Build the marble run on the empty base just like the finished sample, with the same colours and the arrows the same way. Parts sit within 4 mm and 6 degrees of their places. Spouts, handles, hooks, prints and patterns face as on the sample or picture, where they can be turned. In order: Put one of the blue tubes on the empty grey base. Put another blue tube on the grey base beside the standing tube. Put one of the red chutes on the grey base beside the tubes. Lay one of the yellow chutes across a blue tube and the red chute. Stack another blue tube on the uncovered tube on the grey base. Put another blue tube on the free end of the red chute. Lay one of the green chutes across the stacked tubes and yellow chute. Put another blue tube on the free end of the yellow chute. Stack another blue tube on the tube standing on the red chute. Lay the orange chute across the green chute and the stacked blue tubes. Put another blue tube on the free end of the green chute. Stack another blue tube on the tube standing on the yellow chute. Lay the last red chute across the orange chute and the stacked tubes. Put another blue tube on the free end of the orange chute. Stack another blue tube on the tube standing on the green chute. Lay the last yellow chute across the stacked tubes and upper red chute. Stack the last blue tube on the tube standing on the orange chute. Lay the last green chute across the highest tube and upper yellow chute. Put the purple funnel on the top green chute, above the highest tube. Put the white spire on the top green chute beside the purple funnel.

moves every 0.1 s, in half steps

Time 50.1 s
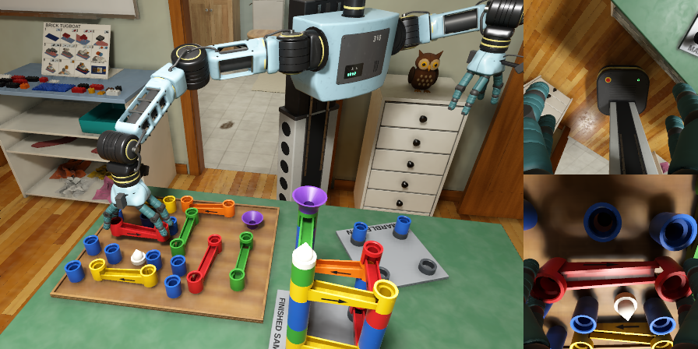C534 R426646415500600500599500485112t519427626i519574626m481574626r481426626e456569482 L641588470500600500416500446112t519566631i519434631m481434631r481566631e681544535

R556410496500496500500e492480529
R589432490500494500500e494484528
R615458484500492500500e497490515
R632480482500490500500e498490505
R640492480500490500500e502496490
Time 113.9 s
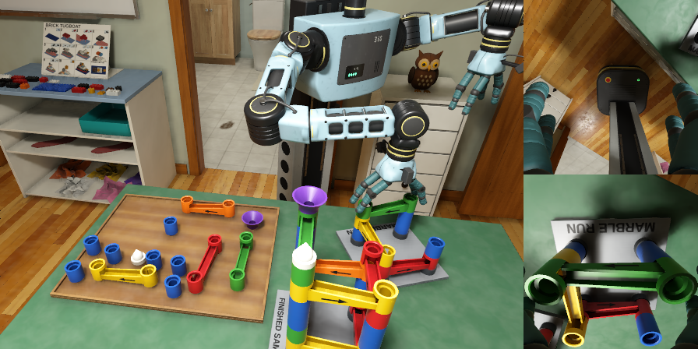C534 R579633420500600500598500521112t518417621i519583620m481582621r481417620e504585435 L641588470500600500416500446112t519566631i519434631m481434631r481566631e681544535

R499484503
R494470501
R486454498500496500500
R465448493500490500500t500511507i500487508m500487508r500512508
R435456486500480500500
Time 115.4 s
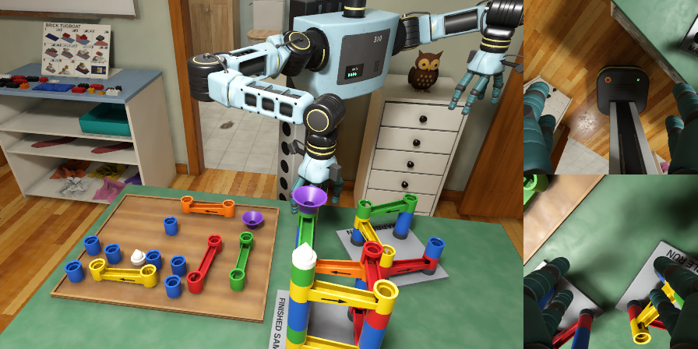C534 R530626408501600500574499567075t518456631i519547631m481547632r481454631e469566455 L641588470500600500416500446112t519566631i519434631m481434631r481566631e681544535

R376528473499462503500t500511500i500488500m500490500r500512500
R376528473499462503500t500511500i500488500m500489500r500512500
R376528473501462502500t500512500i500488500m500489500r500512500
R376528473500462500500t500512500i500488500m500489500r500512500
R377528475498462501500t500506500i500489500m500488500r500511500
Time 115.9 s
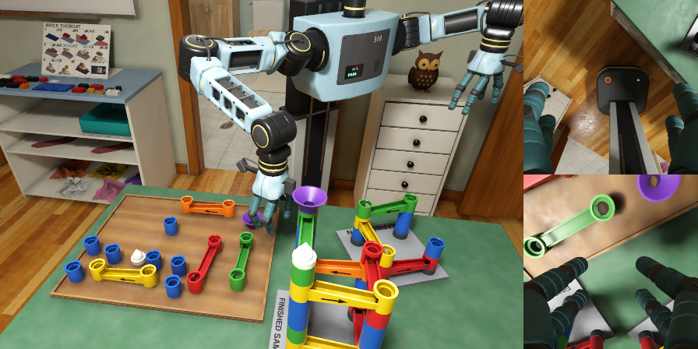C534 R506632402501600501554499584041t518473632i519530631m481532632r481471631e464558463 L641588470500600500416500446112t519566631i519434631m481434631r481566631e681544535

R377528475498462501500t500505500i500494500m500494500r500506500
R377528475498460501500i500495500m500494500r500504500
R377528475498460501500t500505499i500496499m500495499r500504499e496508505
R381528473498462501500t500501500i500498500m500496500r500501500e498512501
R386526475498464501500
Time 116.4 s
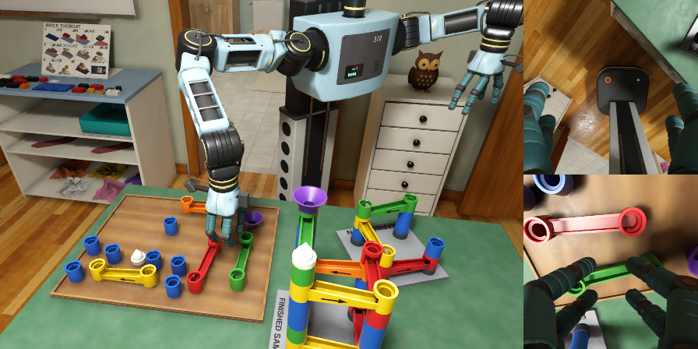C534 R481638396501600501530499595026t518479631i519521631m481522631r481479631e462557466 L641588470500600500416500446112t519566631i519434631m481434631r481566631e681544535

R397524479499468503500t500499500m500499500
R407522480499470503500
R419520483499474503500
R430518486498478501500
R443518489498480501500
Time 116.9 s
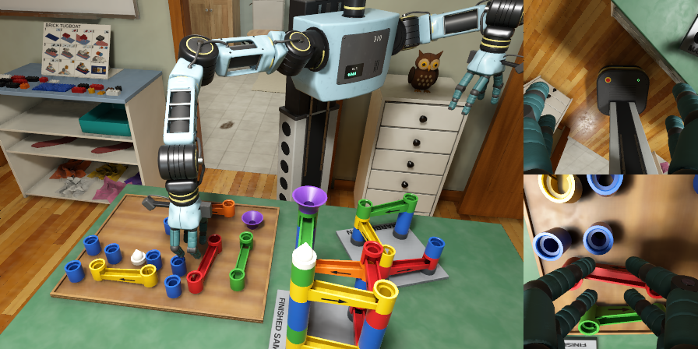C534 R462643392501600501510499599027t518478631i519522631m481521631r481478631e464560463 L641588470500600500416500446112t519566631i519434631m481434631r481566631e681544535

R453518492498484501500
R466516495499488503500
R476514497
R486508498498496501500
hold
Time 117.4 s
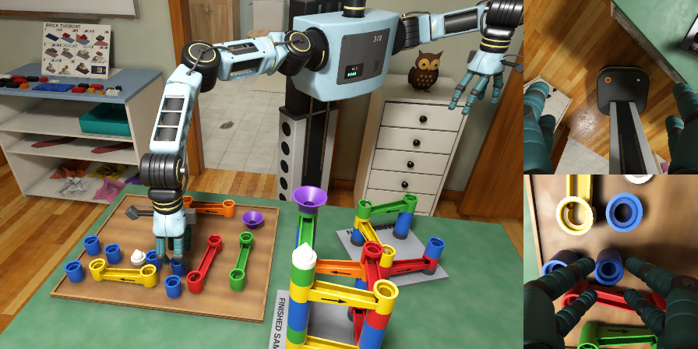C534 R455646390500600501502499600027t518478631i519522631m481521631r481478631e465563461 L641588470500600500416500446112t519566631i519434631m481434631r481566631e681544535

R496500502
hold
hold
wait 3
R504498503
hold
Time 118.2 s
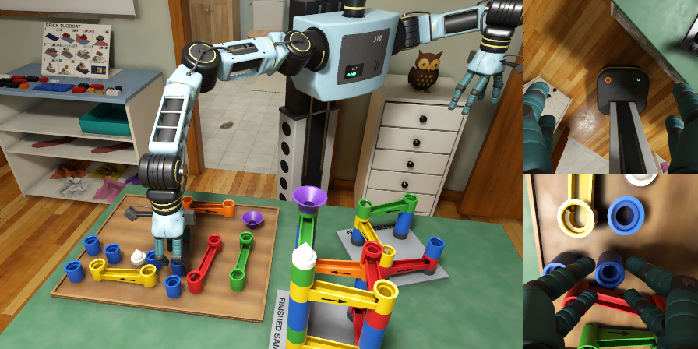C534 R455646390500600500502500600027t518478631i519522631m481521631r481478631e465563461 L641588470500600500416500446112t519566631i519434631m481434631r481566631e681544535

hold
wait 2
R501502502
R501508502
R501520502
R502528504
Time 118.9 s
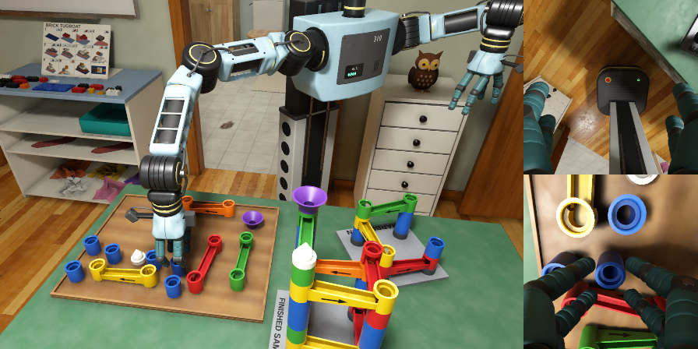C534 R455648390500600500502500600027t518478631i519522631m481521631r481478631e465564460 L641588470500600500416500446112t519566631i519434631m481434631r481566631e681544535

R502532504
R501532502t500506500i500493500m500493500r500506500
R501524502t500503500i500497499m500497499r500503499
R501516502t500506498i500491497m500491497r500509497
R502508504t500505500i500495500m500494500r500505500
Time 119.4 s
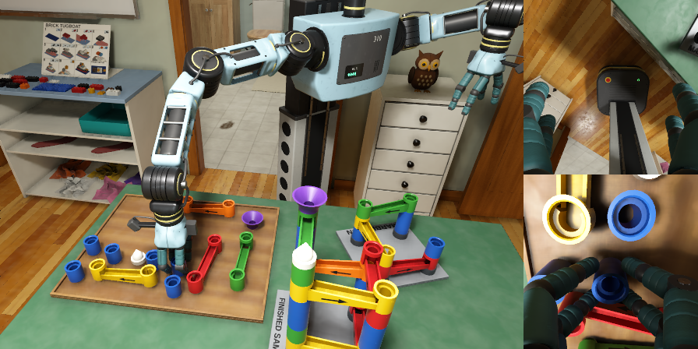C534 R455654390500600500502500600019t518482631i519517630m481517631r481482630e467566458 L641588470500600500416500446112t519566631i519434631m481434631r481566631e681544535

Rm500496501
Ri500498501m500498501r500502501
Rt500498500i500496500m500502500r500504500
Rt500503499i500495498m500495498r500504498
Rt500508497i500489496m500487495r500511496
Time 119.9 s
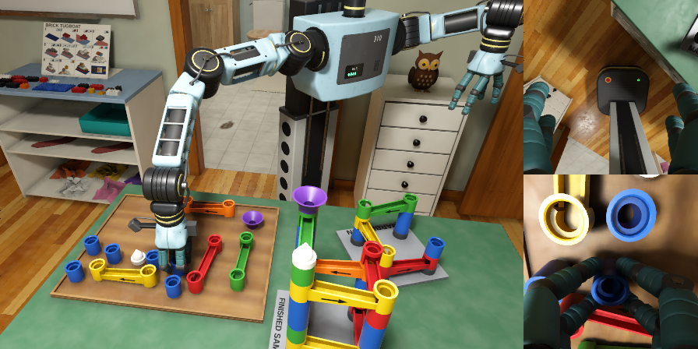C534 R455654390500600500502500600011t519485631i519512631m481514631r481487631e467566458 L641588470500600500416500446112t519566631i519434631m481434631r481566631e681544535

Rt500513495i500483492m500480492r500517492
Rt500512495i500482492m500482492r500518492
R501492502i500483491
R501482502r500517492
R504462503
